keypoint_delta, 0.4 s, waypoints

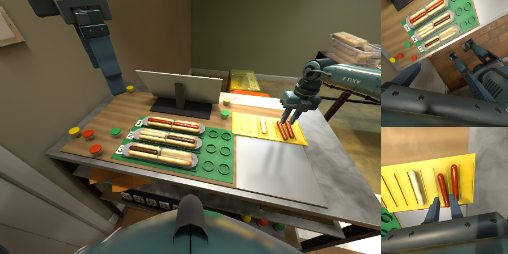R 395 401 451, -1 100 -1, 99 0 -12, 23. L -140 104 239, 1 100 0, 60 -1 -80, 110. Base. Head 0 44. Camera 478, 0 70 72, 100 0 0

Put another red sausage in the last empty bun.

R498543498500500502500500502 L500500500 B500500500 E499500
